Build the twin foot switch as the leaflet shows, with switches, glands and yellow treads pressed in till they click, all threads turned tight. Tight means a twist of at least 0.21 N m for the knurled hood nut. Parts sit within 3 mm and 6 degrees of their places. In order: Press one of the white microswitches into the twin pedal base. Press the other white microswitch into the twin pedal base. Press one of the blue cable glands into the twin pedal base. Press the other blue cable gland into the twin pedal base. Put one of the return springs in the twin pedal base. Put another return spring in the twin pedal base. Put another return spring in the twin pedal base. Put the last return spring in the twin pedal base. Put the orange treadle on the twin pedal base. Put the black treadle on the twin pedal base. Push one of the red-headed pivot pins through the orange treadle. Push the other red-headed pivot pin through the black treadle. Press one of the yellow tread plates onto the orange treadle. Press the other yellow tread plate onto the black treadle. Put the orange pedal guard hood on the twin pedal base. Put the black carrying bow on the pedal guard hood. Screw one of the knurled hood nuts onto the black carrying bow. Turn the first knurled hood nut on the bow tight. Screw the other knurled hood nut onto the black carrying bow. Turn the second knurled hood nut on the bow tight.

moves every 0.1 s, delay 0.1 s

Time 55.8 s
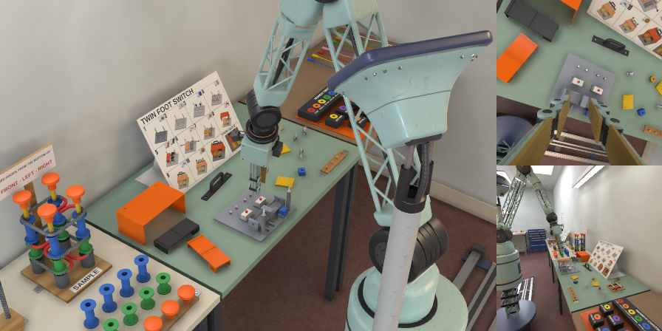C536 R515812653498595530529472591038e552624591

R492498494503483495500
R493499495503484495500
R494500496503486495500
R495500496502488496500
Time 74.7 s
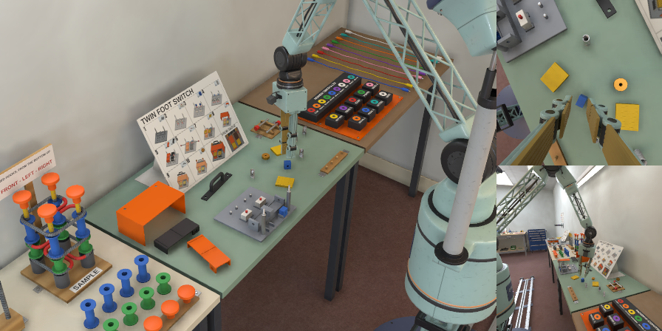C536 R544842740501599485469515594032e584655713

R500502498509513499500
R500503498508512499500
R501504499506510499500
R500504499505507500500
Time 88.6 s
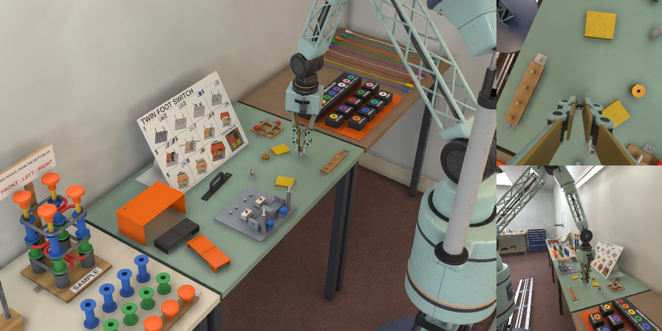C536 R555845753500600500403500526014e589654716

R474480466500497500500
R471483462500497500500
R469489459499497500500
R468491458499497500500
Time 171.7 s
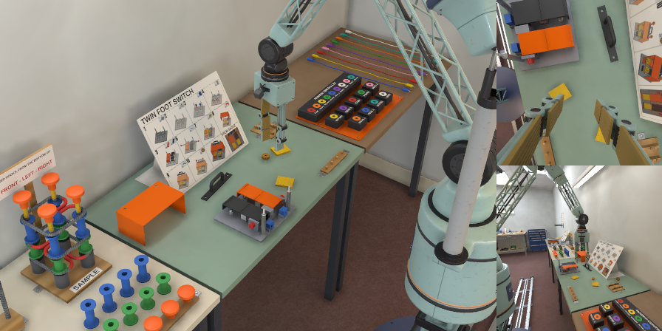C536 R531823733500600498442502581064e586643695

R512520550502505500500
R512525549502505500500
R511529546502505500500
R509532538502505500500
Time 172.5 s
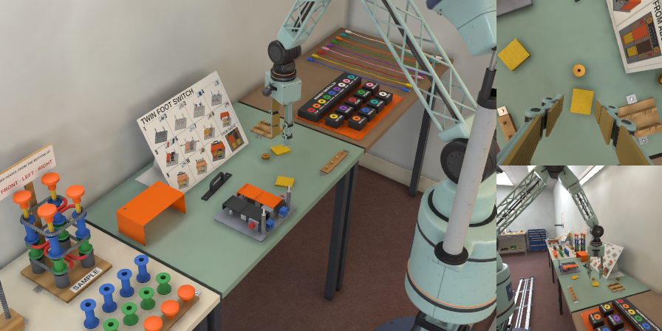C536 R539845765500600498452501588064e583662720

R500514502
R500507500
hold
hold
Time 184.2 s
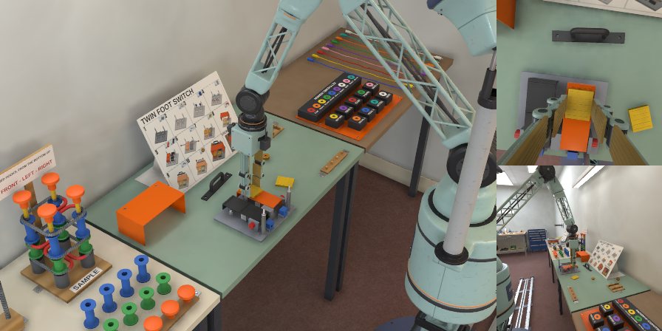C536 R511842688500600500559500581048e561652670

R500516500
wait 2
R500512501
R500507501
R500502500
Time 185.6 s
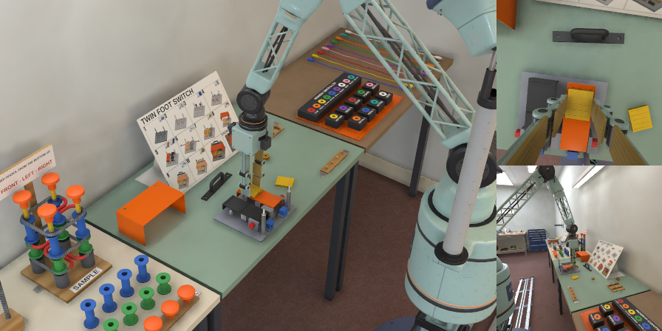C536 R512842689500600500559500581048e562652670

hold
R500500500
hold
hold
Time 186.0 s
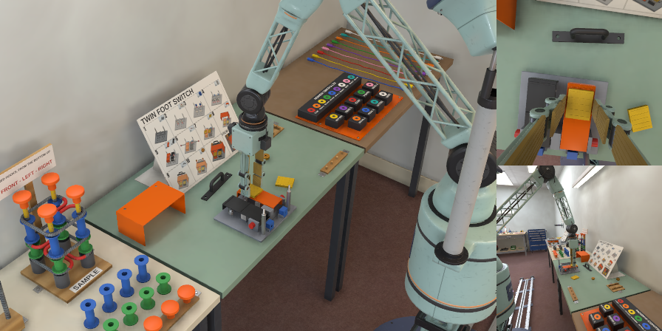C536 R511842689499600500559500581055e562652670

hold
R500493500
R501486501
R505484504500499500500
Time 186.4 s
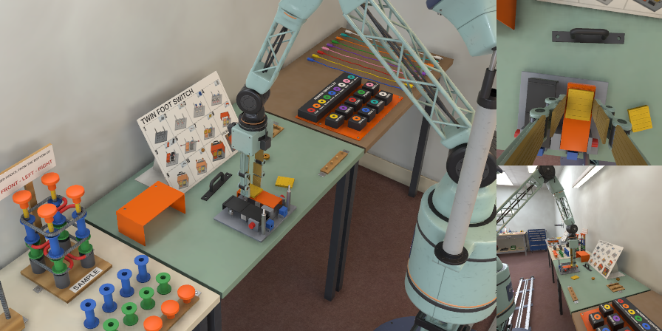C536 R511840689499600501559500581055e564650670

R510488509500496500509
R518492517500493499500
R526496524500490499500
R531501530500488500500
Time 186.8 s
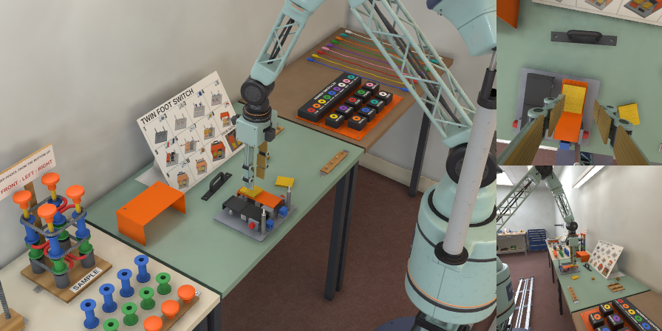C536 R516835693499600501554500584064e568647671

R534504533500487500500
R535509533500487499500
R533514531500488499500
R528518526501490499500
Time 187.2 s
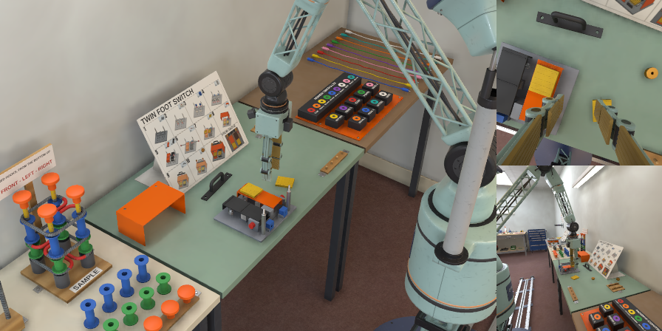C536 R531838708499600499535501594064e576646686

R522520521501492499500
R515521513501494498500
R510519508501497499500
R505515504502498499500
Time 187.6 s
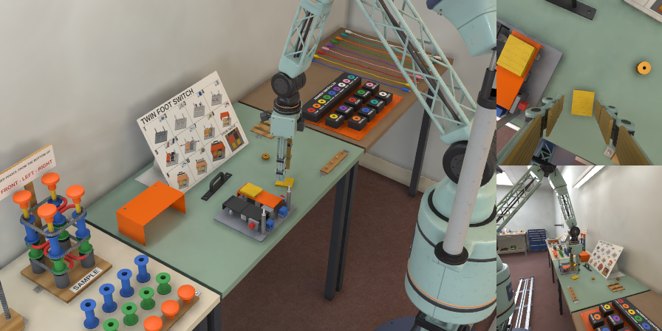C536 R540846716499600499524501597064e574651694

R502511502
R500505500
R500501500
hold
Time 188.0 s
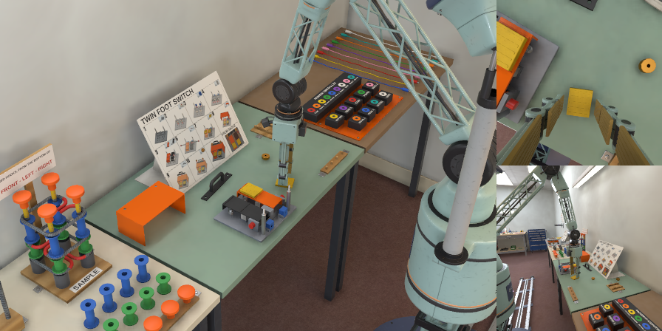C536 R541850716500600500523500597064e572653695

hold
R500506500
R501511500
R501512501
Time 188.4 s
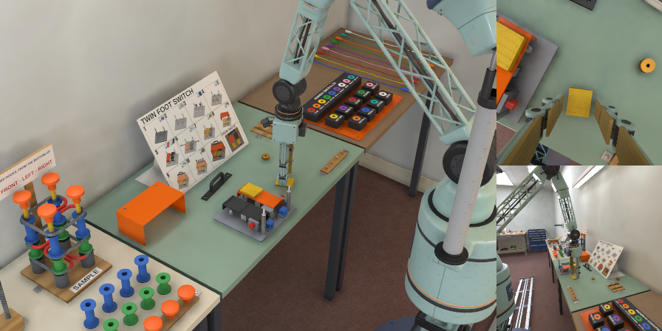C536 R541851716500600500523500597064e571655696

R501507500
R500503500
hold
hold
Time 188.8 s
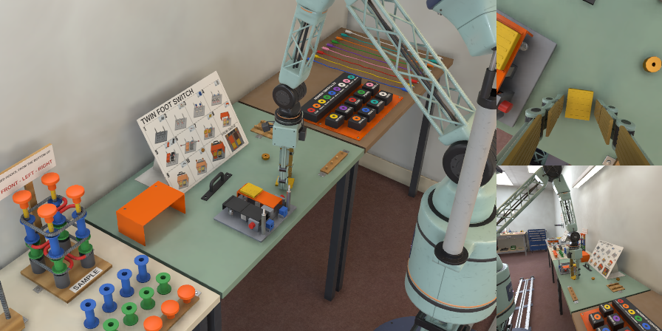C536 R541854716500600500523500597064e569657697

R499500500500500500460
R500500500500500500460
R500500500500500500460
R500500500500500500460
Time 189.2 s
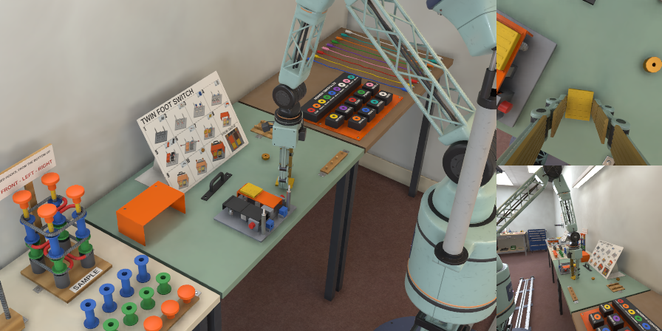C536 R541854716500600500523500597049e569657697

R500500500500500500490
R500500500500500500490
R500500500500500500490
hold
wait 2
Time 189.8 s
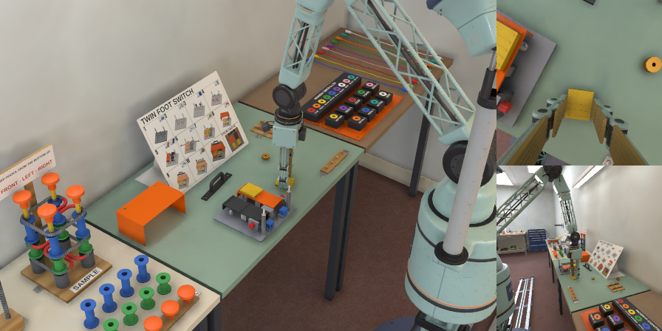C536 R541854716500600500523500597048e569657697

hold
R499491499500501500500
R497481497
R492471490499502500500
R485469484499504500500
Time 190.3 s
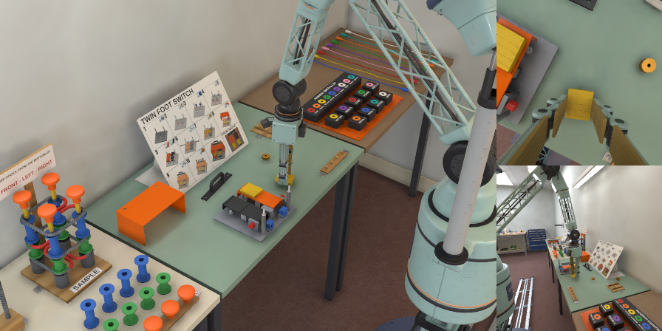C536 R540849715500600500524500597048e572654695

R477469476500506500500
R472473470500507500500
R468480466499508500500
R466485465499509500500
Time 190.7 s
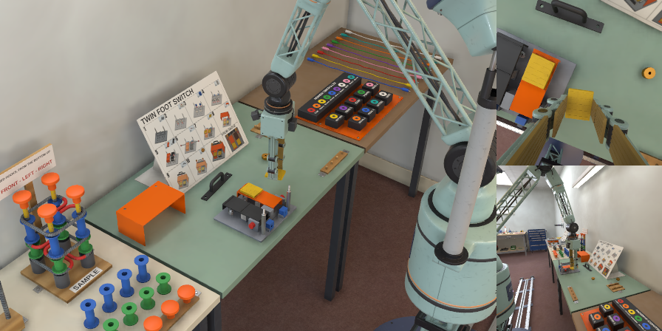C536 R528835703500600501535499594048e574645679

R466490463498509500500
R465493462498509501500
R465497463498509501500
R466501464499509501500
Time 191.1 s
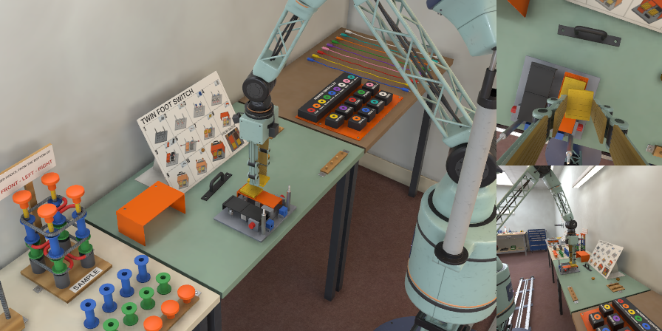C536 R513832687501600501547499588048e568645667

R470506467499508501500
R474509471499507502500
R480512479498505502500
R486514485498504502500
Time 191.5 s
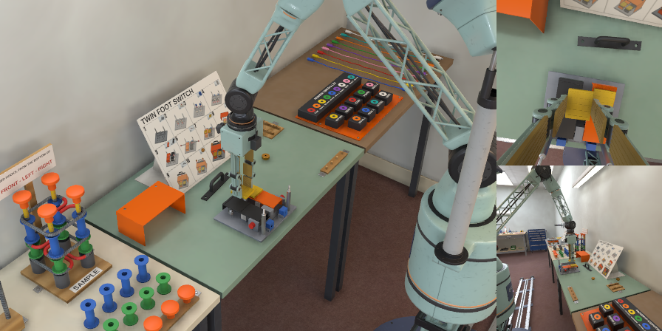C536 R502835675501600501556498583048e561649659

R491513492
R496510496
R499506499
R501502500500500500500
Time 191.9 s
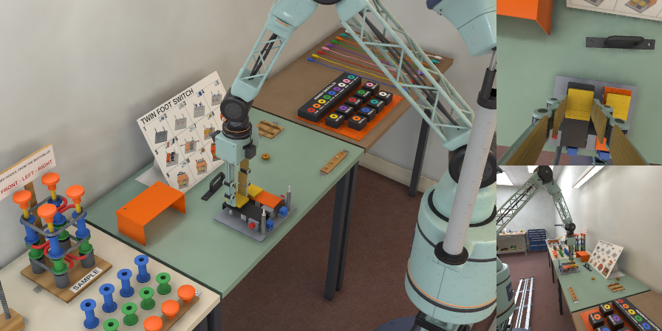C536 R500839672500600500558500581048e557652659

hold
hold
R500501500
R500503500500501500500
R500505500
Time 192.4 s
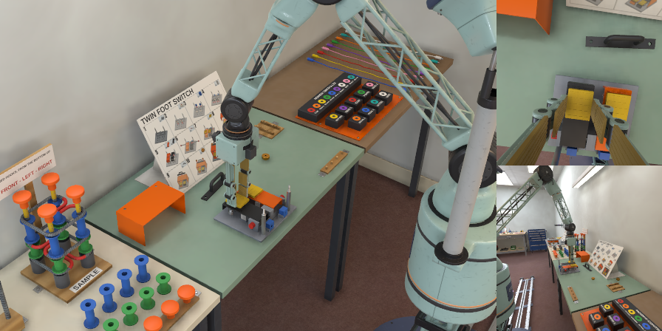C536 R500840672500600500558500581048e557653659

R500505500
R500504500
hold
R500501500
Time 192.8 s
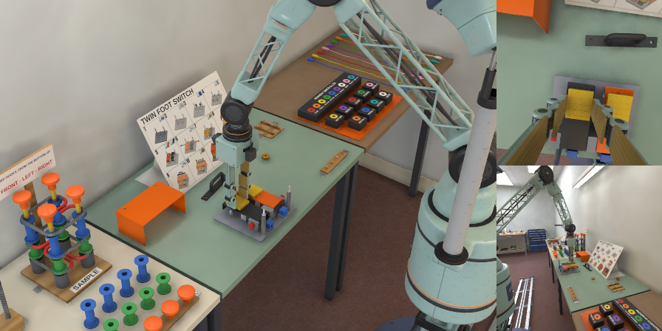C536 R500841672500600500559500581048e556654659

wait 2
R500504500
R500507500
R500510500
R500513500
R500515500
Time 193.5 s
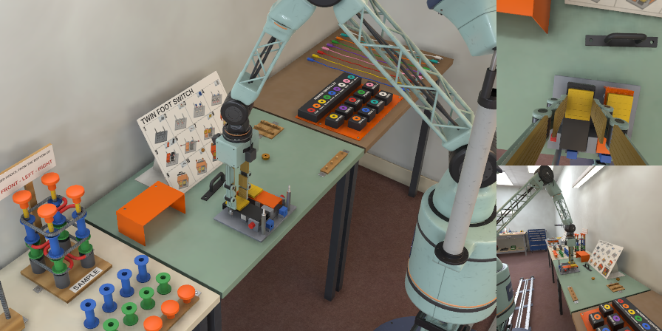C536 R500842672500600500559500581048e556654659

R500517500
hold
R500516500
R500512500
R500507500
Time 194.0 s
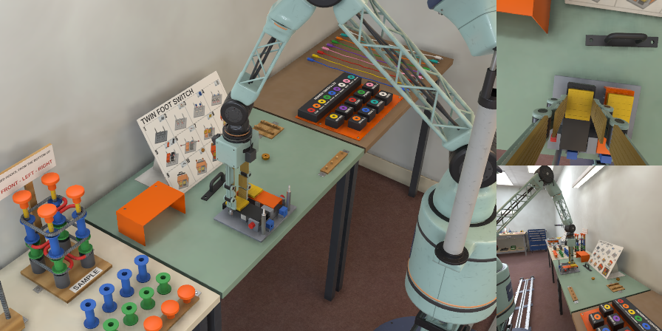C536 R500842672500600500559500581048e556654659

R500501500
R500497500
R500496500
R500496500
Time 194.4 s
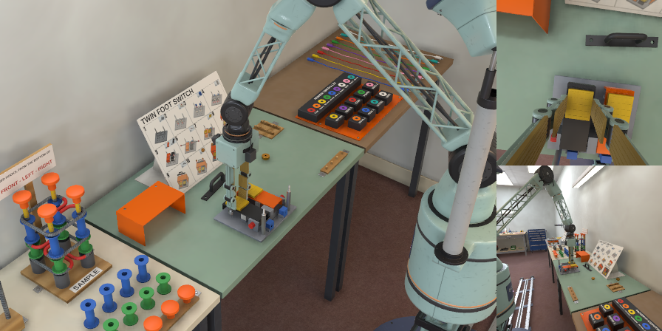C536 R500842672500600500559500581048e556654659

hold
hold
R500500500
R500501500499500499510
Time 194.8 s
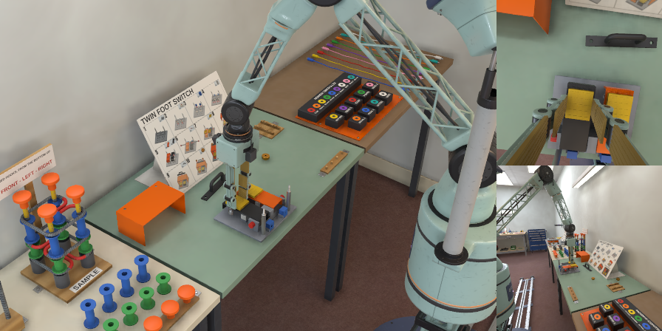C536 R500841672500600500559500581048e556654659

R500501500499500499506
R500500500
hold
hold
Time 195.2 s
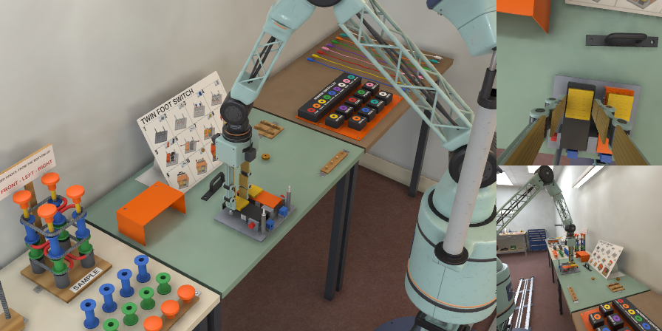C536 R500841672500600500559500581055e556654659

hold
R497491500500498500500
R493482499500496500540
R487477498500492500540
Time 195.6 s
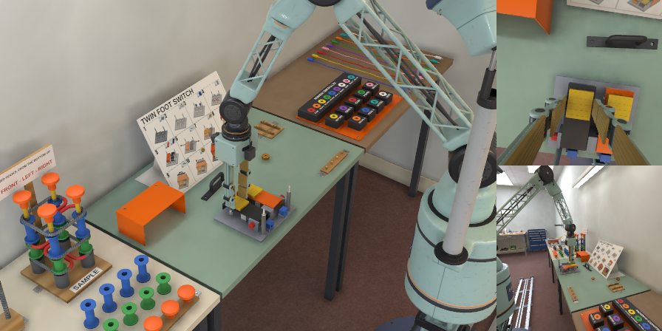C536 R499838672500600500556500583055e558652658

R481480497500487500540
R476483497500484500540
R473485496500482500540
R472488496500482500540
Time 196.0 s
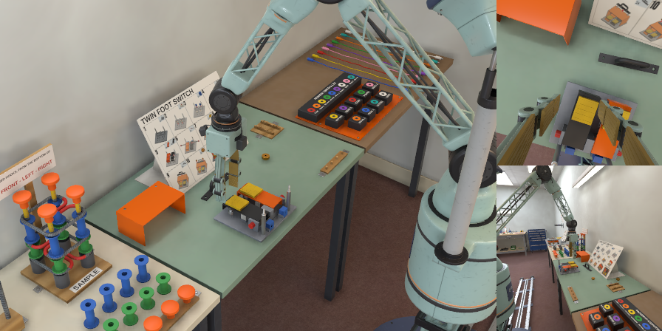C536 R491830671500600500540500592086e559651657

R471491496500482500539
R471493496500482501500
R471494496500482501500
R472495496500482501500
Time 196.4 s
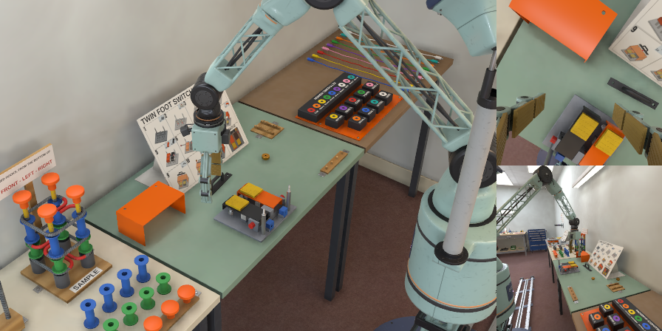C536 R477826669501600500510500600132e554655654

R472496497500481501500
R472497497500482501500
R472497496500482502500
R472498495500482502500
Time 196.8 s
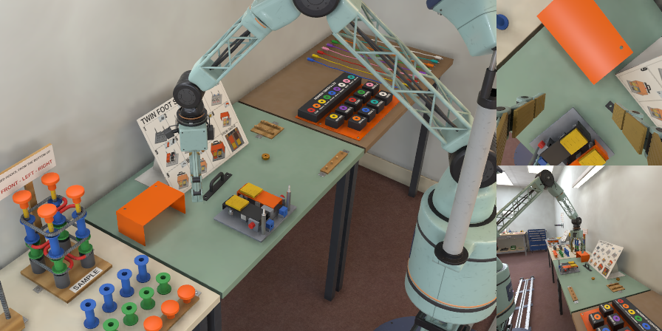C536 R466824668501600500486500599132e550658653

R471500496500482501500
R471500496500482501500
R472501497499482501500
R472501497500482502500
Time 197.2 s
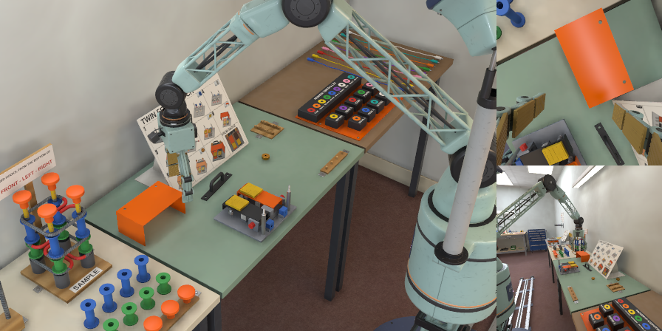C536 R453824666501600500456501590132e543666652

R472503496500482502500
R472505495500482501500
R473505496500482501500
R474507497500484502500
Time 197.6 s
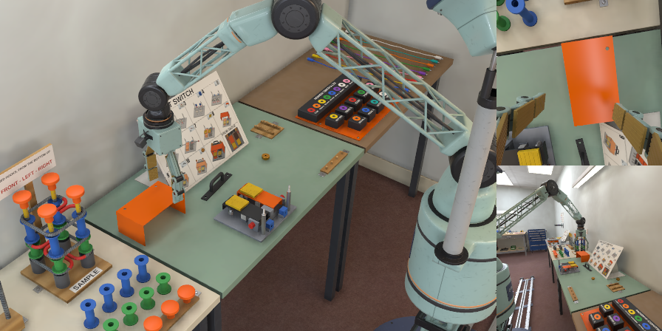C536 R441826664501600500433501574132e536674651

R478508497500486502500
R482510498500489502500
R486511498500491501500
R490510499500494501500
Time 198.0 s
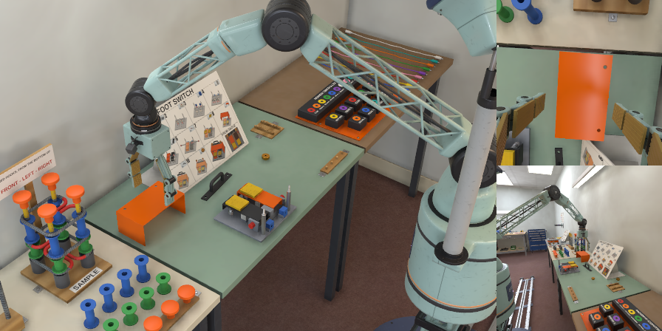C536 R433829663501600500422501562132e532680650

R494509499
hold
R500502500500500501500
hold
